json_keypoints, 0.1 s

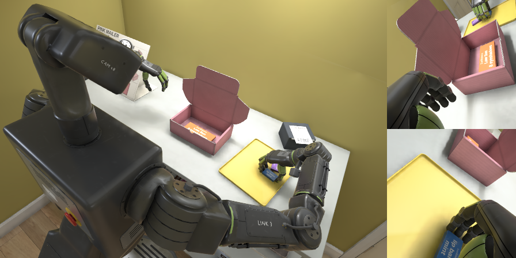R 539 -295 838, 0 1 -100, 14 99 1, 54, tips 15 10 124, 21 78 126, 4 78 125, -12 75 122, -28 90 109. L 550 317 967, 9 -19 -98, -43 88 -21, 52, tips 15 -13 124, 21 -80 125, 4 -80 125, -13 -81 122, -27 -83 109. Base. Camera -123 -347 1565, 62 41 -67, 59 -80 7
{"right": {"points": [538.0, -295.6, 958.5, 533.3, -331.1, 838.2, 543.8, -258.2, 838.8], "thumb": [15.2, 9.6, 124.3], "index": [21.2, 78.1, 125.7], "middle": [3.8, 78.4, 125.3], "ring": [-12.4, 74.5, 121.8], "little": [-27.8, 90.1, 108.9]}, "left": {"points": [539.3, 340.0, 1084.7, 534.2, 348.6, 959.9, 565.1, 285.6, 974.8], "thumb": [14.8, -13.5, 124.2], "index": [21.3, -80.1, 125.4], "middle": [4.4, -80.3, 125.4], "ring": [-12.5, -80.7, 122.0], "little": [-27.4, -83.0, 109.4]}, "base": [0.0, 0.0, 0.000]}

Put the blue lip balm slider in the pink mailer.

{"right": {"points": [537.0, -296.8, 956.5, 532.3, -330.8, 836.3, 542.4, -261.4, 836.7], "thumb": [15.0, 11.0, 124.3], "index": [21.2, 74.6, 125.7], "middle": [3.6, 78.7, 125.3], "ring": [-12.4, 74.8, 121.8], "little": [-27.9, 90.5, 109.0]}, "left": {"points": [539.3, 339.7, 1084.9, 534.2, 348.3, 960.0, 565.0, 285.4, 975.0], "thumb": [14.9, -13.2, 124.2], "index": [21.3, -80.3, 125.4], "ring": [-12.5, -80.9, 122.0], "little": [-27.3, -83.2, 109.4]}}
